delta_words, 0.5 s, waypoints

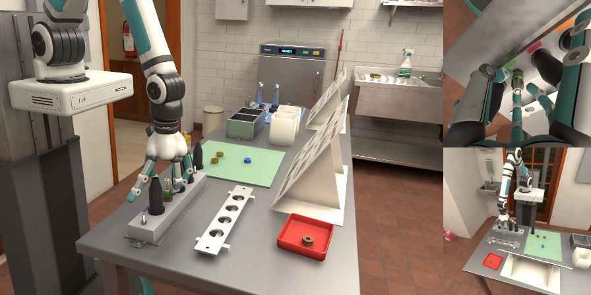R -123 404 760, 0 100 0, 95 0 -33, 37, tips 0 -26 146, 113 -36 129, 16 21 147, -16 21 147, -111 -36 131. Base. Camera 1348, 1 36 93, 100 -4 0

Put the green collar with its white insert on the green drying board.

R down 9 away 1 tipaway 0 close 17t500507500i500500500m495493500r507491499l497499497 B500500500
